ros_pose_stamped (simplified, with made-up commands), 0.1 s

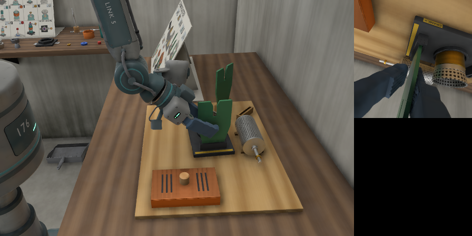R 662 -44 929, 74 5 -67, -7 100 0, 11. Base. Camera 569 -651 1362, 1 84 -55, 100 -3 -4
pose: {position: {x: 0.6619, y: -0.0442, z: 0.9294}, orientation: {x: -0.032, y: 0.912, z: 0.012, w: 0.408}}
gripper: {position: 0.0111}
base: {forward: 0.0000, left: 0.0000, turn_left: 0.000}

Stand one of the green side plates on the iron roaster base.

pose: {position: {x: 0.6620, y: -0.0443, z: 0.9292}, orientation: {x: -0.032, y: 0.913, z: 0.013, w: 0.407}}
gripper: {position: 0.0192}
base: {forward: -0.0001, left: 0.0000, turn_left: 0.000}
